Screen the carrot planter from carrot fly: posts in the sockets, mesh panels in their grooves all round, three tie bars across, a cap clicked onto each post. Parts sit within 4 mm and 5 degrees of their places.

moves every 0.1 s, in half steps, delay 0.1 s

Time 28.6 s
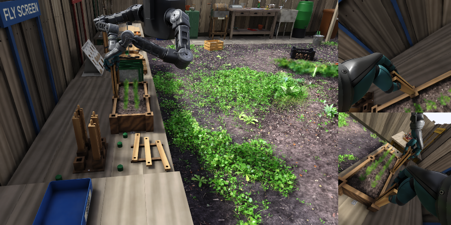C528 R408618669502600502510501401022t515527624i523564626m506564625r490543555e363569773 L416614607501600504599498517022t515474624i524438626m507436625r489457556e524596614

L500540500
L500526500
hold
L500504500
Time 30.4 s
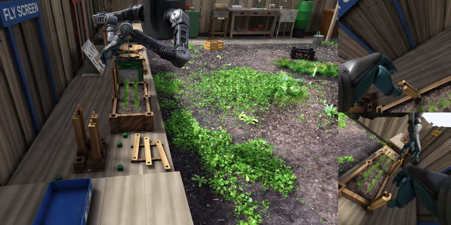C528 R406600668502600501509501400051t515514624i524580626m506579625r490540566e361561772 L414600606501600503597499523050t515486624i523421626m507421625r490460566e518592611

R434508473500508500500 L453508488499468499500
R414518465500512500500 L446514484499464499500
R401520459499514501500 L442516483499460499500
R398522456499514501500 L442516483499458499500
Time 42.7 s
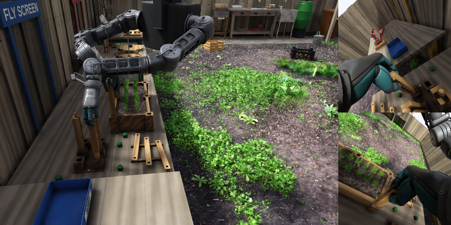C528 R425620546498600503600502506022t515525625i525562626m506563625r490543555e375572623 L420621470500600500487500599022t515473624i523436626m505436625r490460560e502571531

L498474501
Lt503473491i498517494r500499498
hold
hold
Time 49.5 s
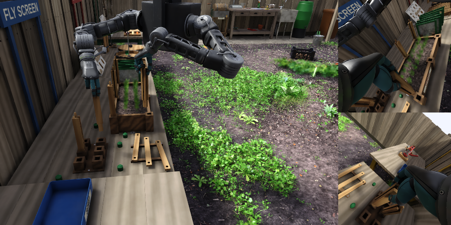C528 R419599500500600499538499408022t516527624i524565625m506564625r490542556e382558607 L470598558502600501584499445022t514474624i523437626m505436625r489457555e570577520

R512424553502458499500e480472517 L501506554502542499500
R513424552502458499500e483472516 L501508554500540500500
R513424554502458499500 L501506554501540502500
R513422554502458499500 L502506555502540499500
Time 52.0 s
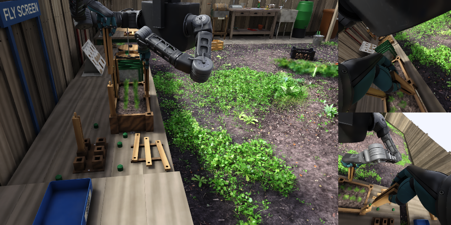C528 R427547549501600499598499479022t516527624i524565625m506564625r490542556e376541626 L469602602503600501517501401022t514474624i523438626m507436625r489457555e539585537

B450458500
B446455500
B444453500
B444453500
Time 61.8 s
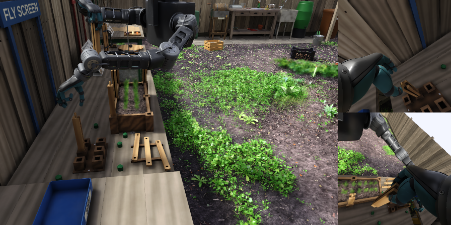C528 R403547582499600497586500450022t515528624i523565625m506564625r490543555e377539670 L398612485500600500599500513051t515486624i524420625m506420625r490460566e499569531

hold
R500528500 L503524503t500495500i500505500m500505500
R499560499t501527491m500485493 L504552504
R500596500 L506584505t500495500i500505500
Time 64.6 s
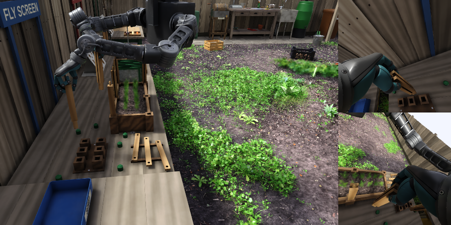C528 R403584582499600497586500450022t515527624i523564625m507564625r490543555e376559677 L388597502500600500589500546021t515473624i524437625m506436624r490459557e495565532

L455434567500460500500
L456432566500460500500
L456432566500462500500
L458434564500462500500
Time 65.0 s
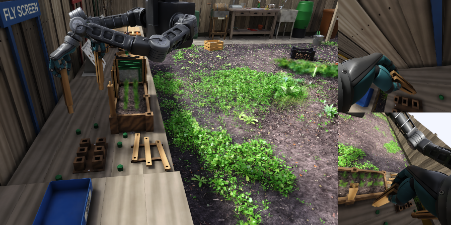C528 R403584582499600497586500450022t516527624i523564625m507564625r490543555e376559677 L379583516500600500573500568021t515473624i524437625m506436624r490458556e483559537

L460440559500464500500
L468452547500472500500e447458538
L478466534500480500500
L490482517
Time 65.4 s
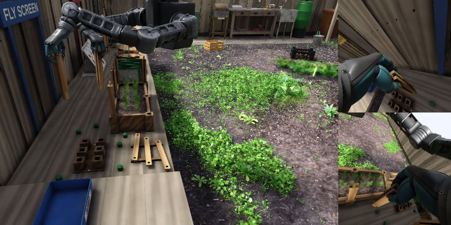C528 R403584582499600497586500450022t516527624i523564625m507564625r490543555e376558677 L372572527500600500556500583021t515473624i524437625m506436624r490458556e472551545

hold
hold
L499500499500500500500 B499499501
B497496507
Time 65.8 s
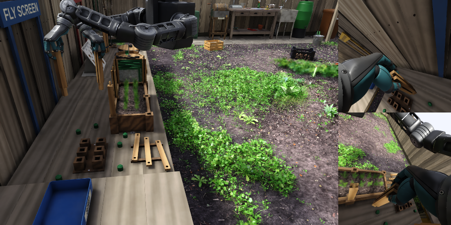C528 R403584582499600497586500450022t516527624i523564625m507564625r490543555e376559677 L371571528500600500554500584021t515473624i524437625m506436624r490458556e471551546

L500500500 B493489517
B489480531
B483471544
B477464556
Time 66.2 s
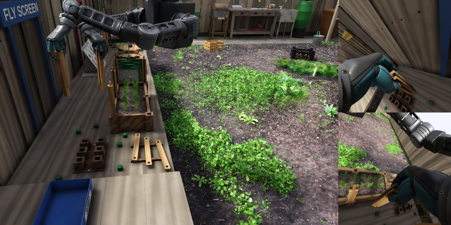C528 R407584582499600497589499455022t516527624i523564625m507564625r490543555e374559676 L378571527500600500549500587021t515473624i524437625m506436624r490458556e479551552

B471458566
B466454574
B461452579
B457452582
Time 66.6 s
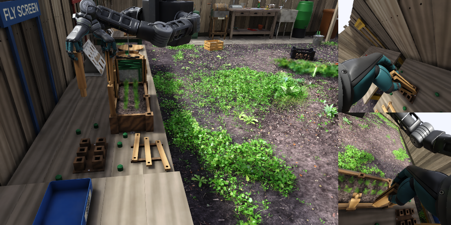C528 R421584587500600497596500472022t516527624i523564625m507564625r490543555e371558673 L403571527500600500532500595021t515473624i524437625m506436624r490458556e499551572

B453454583
B451458582
B452463578
B455469572
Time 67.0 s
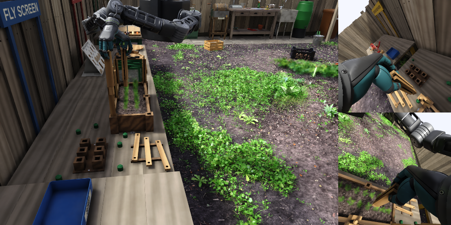C528 R442584599500600497600500495022t516527624i523564625m507564625r490543555e375558671 L438571537500600500509500600021t515473624i524437625m506436624r490458556e522551602

Li497516495m500511496r500499500 B459475564
B464481554
B472486542
B480491529
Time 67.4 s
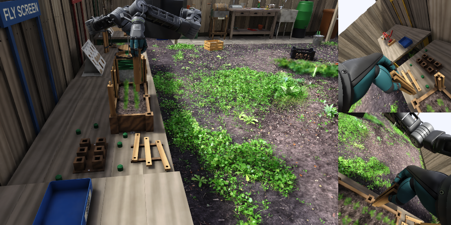C528 R459584611501600497599500512022t516527624i523564625m507564625r490543555e380558671 L466571549500600500492500600021t515473624i524437626m506436625r490457556e537551625

L497496496 B490496515
hold
hold
hold
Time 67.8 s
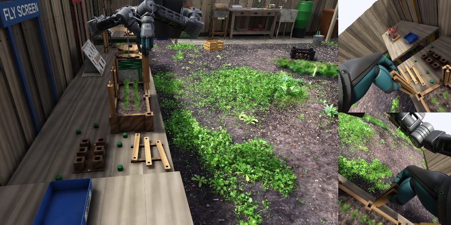C528 R463584614501600497599500516022t516527624i523564625m507564625r490543555e382558670 L472571552500600500488500599021t515473624i524437626m507436625r490457556e539551629

hold
hold
hold
R500502500 L500502500
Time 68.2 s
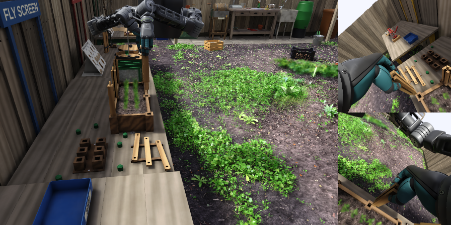C528 R463584614501600497599500516022t516527624i523564625m507564625r490543555e382559670 L472571552500600500488500599021t515473624i524437626m507436625r490457556e539551629

R502522502 L502524500
R504546501500498500500t504528490m498485494 L506550499
R507568503 L508580497
R509578503500498500500 L510596497
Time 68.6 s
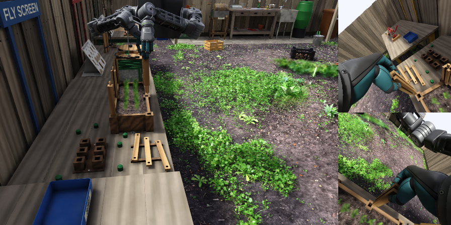C528 R464592614501600497599500516022t517527624i523564625m506563625r490543555e382562671 L473579552500600500488500599021t515473624i524437626m507436625r490457556e541555629

R507568503500498500500 L512604496
R504550501 L510598499500500502500
R502524502 L508576497e513532506
L506554497e511520504
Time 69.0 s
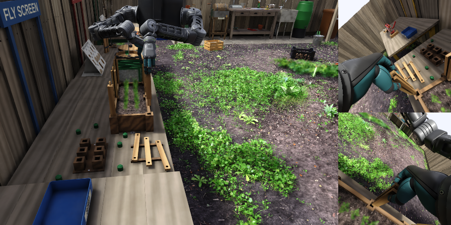C528 R465603615501600497599500517022t518527624i523564625m506563625r490543555e382568673 L475599551499600500488500599021t515473624i524437626m507436625r490457556e544565631

L504526497
Rt501529490i499488496m499487494
hold
L500500500
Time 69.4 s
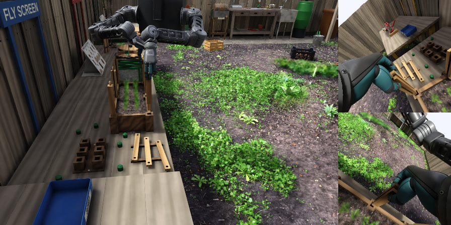C528 R465603615501600497599500517022t517527624i523564625m506563625r490543555e382568673 L475602551499600500488500599021t515473624i524437626m507436625r490457556e545566631

L500500500
R502510498502498500500t500528490 L500510500500498500500
R505526493504494501500 L498526502498498500500
R507536493507494503500 L497538505498498500500t504473491i497516494
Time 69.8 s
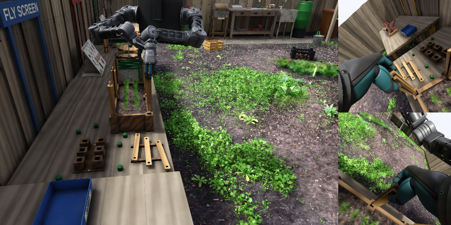C528 R465605614501600498598500519022t516527624i523564625m505563625r490543555e383569672 L475604551499600500487500599021t515473624i524437626m507436625r490457556e545567631

R505534495504496501500e511504494 L499536504
R500534498 L500532500
R498540498 L500540498
R500546500 L500548500
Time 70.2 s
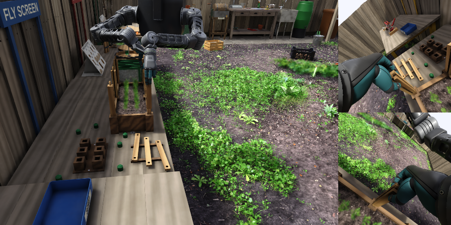C528 R465612613500600500598500520022t516527624i523564625m505563625r490543555e385570672 L475612551499600499487501599021t516473624i523436626m506437625r490457556e545571632

R502548502 L500550502
R500536500 L500538500
R500520500 L500520500
hold
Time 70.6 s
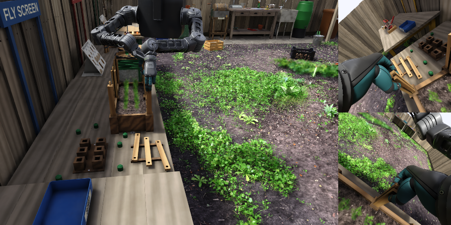C528 R466620614500600500598500520022t516527624i523564625m505563625r490543555e386574673 L475619551499600499487501599021t516473624i523436626m506437625r490457556e544574634

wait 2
Rt500522493i499491497m500490496 Lt502479494i499512496m499508497
R500498500t500507498i500497499m500497499 L500500500t501493499i500504499m500503499
Rt500499500i500501500m500501500 L500498500t500501500i500499500m500499500
R500492500t500497500i500503500m500503500 L500494500t500503500i499497500m500497500
R500472500t500495500i500505500m500505500 L500474500t500504500i499495500m500495500
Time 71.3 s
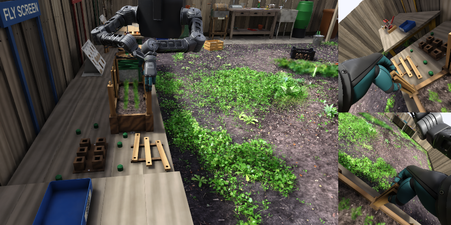C528 R466619614500600500598500520027t516524625i524566625m506565625r490543555e386574672 L475619551499600499487501599026t516476624i523435626m506435625r490457556e544574633

R500446500t499493500i500510500m500510500r500498504 L500450500t500508500i500490500m500490500r500502504e505476491
R500426500t499495500i500506500m500508500r500497506 L500428498t500505500i501492500m500492500r500501505e504466489
R500418500t499498500r500497507 L502420500t499502500m500495500r500501506e504464489
R502426498500506500500m501501500r500499506 L506426501500498500500i501499499r500501506
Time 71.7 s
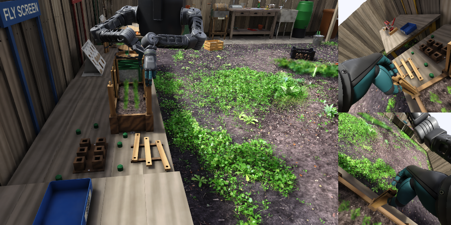C528 R466606614500600500598500521041t515519625i524574625m506574625r490540561e385568671 L475606551499600499487501599040t516481624i523426626m506426625r490458560e545568632

R503444495500512500500r500500505 L516440502500494500500r500501505
R509470495500520500500t500501500 L535460501498488498500
R513490492500528500500 L555476500495482497500
R514502488500534498500e489496506 L579484500495476497500
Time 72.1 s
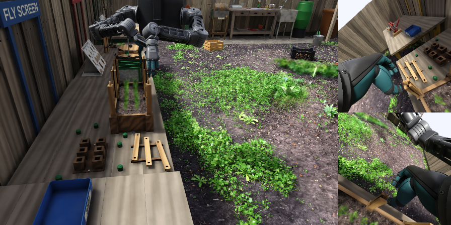C528 R467598612500600500600500508040t515519624i524574625m507574625r490540566e384565671 L481597551500600497480503598040t515481624i524426625m506426625r490459565e549566631

R516504485498538498500 L595486502493470497500r500501501
R516502485498540498500 L601486501493468497500
R518502487498540498500 L595488502493470497500e556498508
R516504485498538498500 L575490501495476497500e544494508
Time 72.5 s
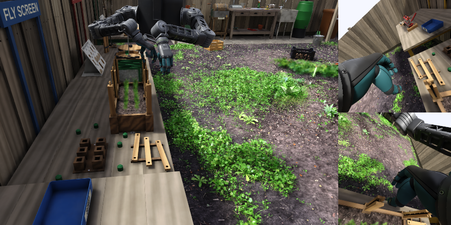C528 R470599609501600499598499481039t515520624i524574625m507574625r490540566e382565672 L500594552503600493460508591040t515481624i524426625m506426625r490460566e561566632

R516502485498538498500 L553492502495482497500e531494505
R516502485499538496500 L526496500
R516502487499540496500 L510500500
R516502487498540498500 L500500500
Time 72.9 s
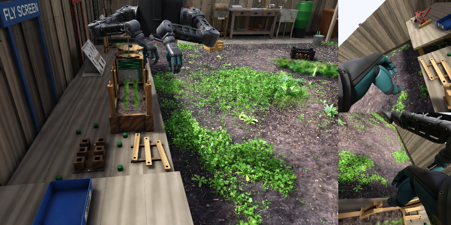C528 R474600606502600498590498456039t515520624i524574625m507574625r490540566e382564672 L508593552505599491453510588040t515481624i524426625m506426625r490460566e565566633

R516500485498540498500
R516502485500538498500e507490493
R516502485500538498500
R516502485498538498500
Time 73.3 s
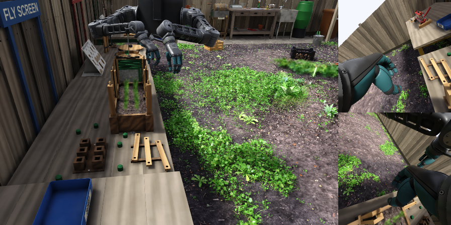C528 R477600603502600497575497433039t515520624i524574625m507574625r490540566e383562670 L508593552505600491453510588040t515481624i524426625m506426625r490460566e565566633

R518502485497540496500
R518502487499538496500
R516502487499536496500
R511502490500528498500
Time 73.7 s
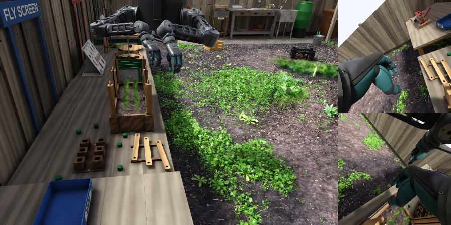C528 R480600601503600496555495416039t515520624i524574625m507574625r490540566e387563668 L508593552505600491453510588040t515481624i524426625m506426625r490460566e565566633

R507500493500520500500
R503500495500510500500
hold
hold
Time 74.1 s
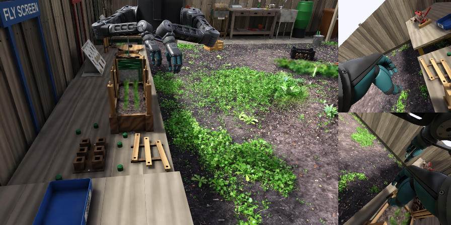C528 R481600600503600495547495412039t515520624i524574625m507574625r490540566e389563667 L508593552505599491453510588040t515481624i524426625m506426625r490460566e565566633

hold
B499500499
B494498498
B487495496
B479492493
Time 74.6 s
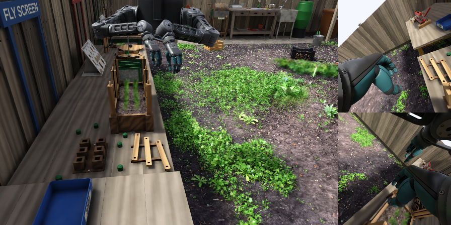C528 R480600601503600495546495412039t515520624i524574625m507574625r490540566e389563670 L507593553505599491454510588040t515481624i524426625m506426625r490460566e564566635

B472489490
B466486488
B459484486
B453481484
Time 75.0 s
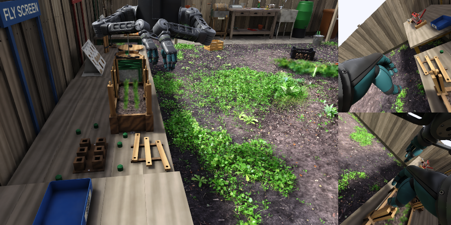C528 R474600616502600495544495410039t515520624i524574625m507574625r490540566e385563687 L499593567505600491457510590040t515481624i524426625m506426625r490460566e559566646

B448478481
B444475480
B440473478
B436470478
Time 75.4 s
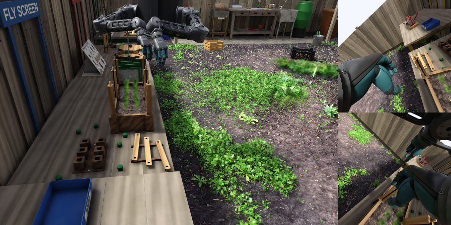C528 R463600640502600495539495408039t515520624i524574625m507574625r490540566e378563716 L485593590504600491461510592040t515481624i524426625m506426625r490460566e550566666

B434468476
B432465476
B432464475
B431462475
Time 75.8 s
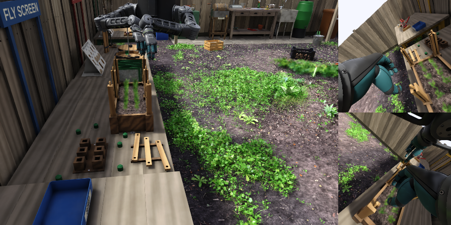C528 R451600672502600495532495406039t515520624i524574625m507574625r490540566e371563753 L469593620504600491468510594040t515481624i524426625m506426625r490460566e538566692

B432461475
B433460475
B436460475
B439460476
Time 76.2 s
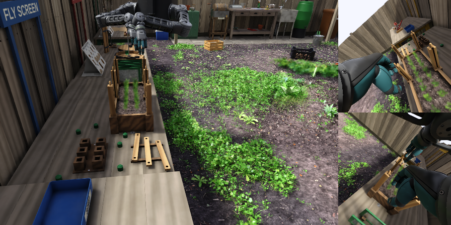C528 R437601705502600495526495403039t515520624i524574625m507574625r490540566e363563792 L452593653503600491474510596040t515481624i524426625m506426625r490460566e526566719

B442461478
B446463479
B451465480
B456467482
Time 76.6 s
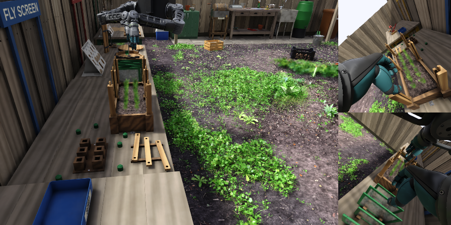C528 R426601734501600495520495402039t515520624i524574625m507574625r490540566e357563825 L438594681502600490480510598040t515481624i524426625m506426625r490460566e516566742

B461470484
B466473486
B471477488
B477482491
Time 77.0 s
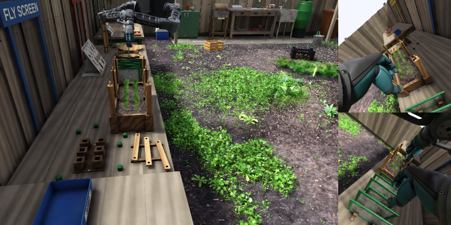C528 R418601754501600495516495401039t515520624i524574625m507574625r490540566e354563847 L428594700502600490484510598040t515481624i524426625m506426625r490460566e508566758

B484487493
B490491496
hold
hold
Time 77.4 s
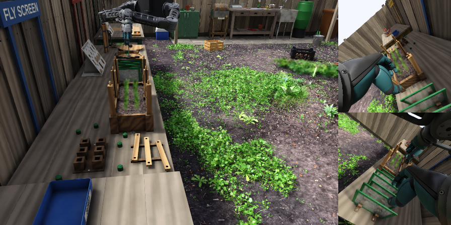C528 R416601761501600495514495401039t515520624i524574625m507574625r490540566e352563855 L425593707502600490486510598040t515481624i524426625m506426625r490460566e506566764

hold
hold
hold
hold
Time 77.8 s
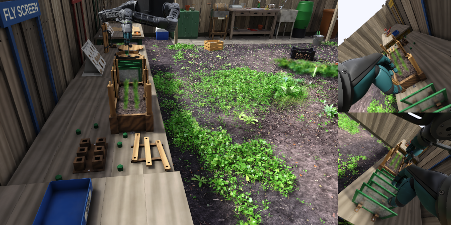C528 R416601761501600495515495401039t515520624i524574625m507574625r490540566e352563855 L425593706502600490486510598040t515481624i524426625m506426625r490460566e506566764

hold
hold
R498522492500502500500t500505500i500496500m500495500 L496526493t500495500i500504500m500505500
R497546486500504500500 L493554488500502500500
R497570486500504500500t500505500i500496500m500495500 L494584489t500495500
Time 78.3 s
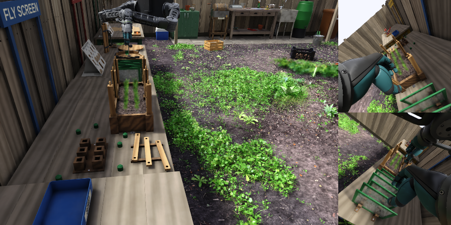C528 R416603760501600495514495401035t515522624i524572625m507572625r490540566e353565855 L424596706502600490486510598036t515479624i524427625m506428625r490460566e505567765

R497580490500504500500t500504500i500496500m500495500 L497598495t500496500i500504500m500505500
R498594496t500504500i500496500m500495500 L499612498t500496500m500505500
R499602498t500504500i500496500m500495500e511542508 L500616500t500496500i500503500e501540515
R502604499t500505500i500496500m500495500e514540509 L500616500t500496500i500503500m500505500e499536514
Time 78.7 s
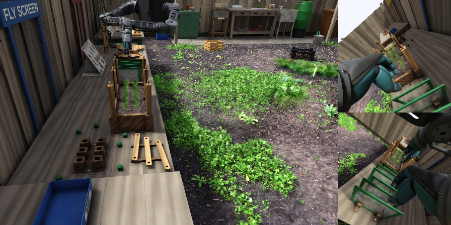C528 R415620758501600495512495401024t515527625i524567625m506566625r490540566e356574856 L424616704502600490486510599025t515473624i524432625m506434625r490460566e505576767

R501598497t500505500i500496500m500495500e515540508 L500612500t500496500i500503500m500505500e495536516
R502580499t499504500i500496500m500495500e513534507 L500592500t500496500i500503500m500505500e492532515
R500558500t499505500i500496500m500495500 L500568500t500496500i500503500m500505500e493524513
R500530500t500505500i500496500m500495500 L497534499t500496500i500504500m500505500e498510508
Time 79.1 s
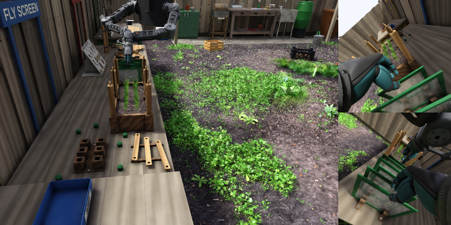C528 R415638758500600495512495401014t515532625i524562625m506560625r490540566e358580857 L424637705502600490486510599016t515469624i524435625m506440625r490460566e504582770

Rt500505500i500495500m500494500 Lt500496500m500505500
Rt500505500i500495500m500494500 L500500500t500496500i500504500m500505500
Rt500505500i500495500m500495500 Lt500496500i500504500m500505500
Rt500500499i500495500m500499499 Lt500495500m500500499
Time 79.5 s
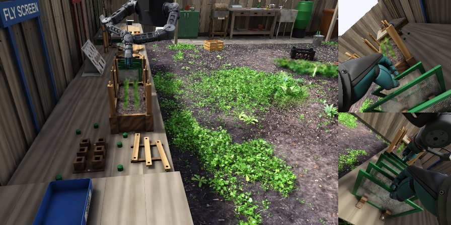C528 R415641758500600495512495401004t515537625i524557625m507554626r490540566e359581857 L424640704502599490486510599007t515464624i524440625m506445626r490460566e503582771

Rt500500499i500495500 Lt500495500i500504500m500499499
Rt501512497i499496499m499493497 Lt500500499i500504500
R500496500t503532487i497489495m498485493r500500498 L500496500t500501500
R499474498t507547473i495481489m497478487r500500497 L502474499t500490497i499503499m499504498
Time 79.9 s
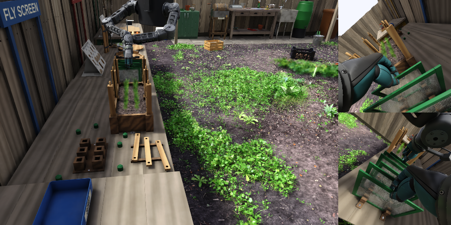C528 R415641758500600495512495401001t515537625i524553626m506553626r490540566e359581857 L424640705502599490486510599003t515462625i524444625m507443625r490460566e503582771

R500448500t508549468i495477487m498475483 L500448500t503471488i497511495m499513494r500500498
R500424500r500500497 L499424498t506456475i496520490m498520488r500500497
R500420504500496500500t508546469m498474483r500500497 L500414496t508455469i495523487m498523485
R502422512500488500500i495477487 L505404484t508456470i497524487r500500497
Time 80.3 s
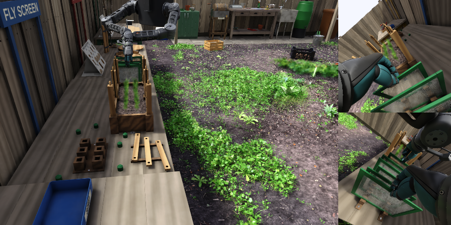C528 R415630758500600495512495401000t515540624i523554625m507553626r490540562e356576857 L424629705502599490486510599000t515458624i520444625m507444625r490460564e505578768

R505432527503478501500r500501497 L509396470r500500497e507454483
R507438539503468501500 L514390458503500501500t506457471e501446481
R508442545503462501500 L516388453r500500497e498446483
R509444550502458499500t507546469r500501497 L517388452e492448486
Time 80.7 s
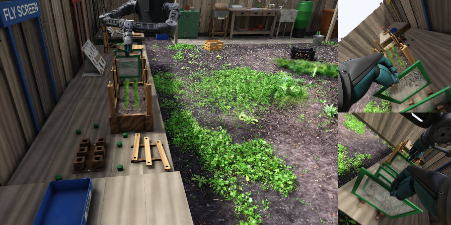C528 R417616764501600496528496404000t515540624i524554625m506553626r490541559e350569860 L426608698501600491486509599000t516457624i522444625m507445625r490460561e505569765

R510444549502458499500 L517390452r500499497e489446488
R509442550500458500500 L517388450
R510444549501458502500 L517390450
R509444547503458501500 L516388453502500499500r500499498
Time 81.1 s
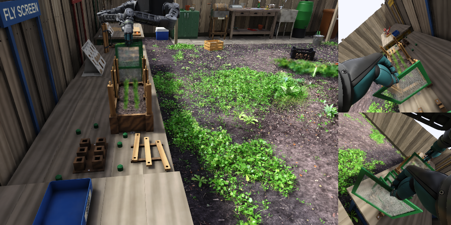C528 R419605774502600496554495416000t515540624i524554625m506553626r490542556e345564864 L429586689501600491486509599000t516457624i522444625m507445625r490459558e502558763

R513442541502458499500 L516390453
R515442533502458499500e496476497 L517390452
R521440523502460499500e504474486 L517396455500500500500t505457471r500498499
R526438511502460499500 L512416464
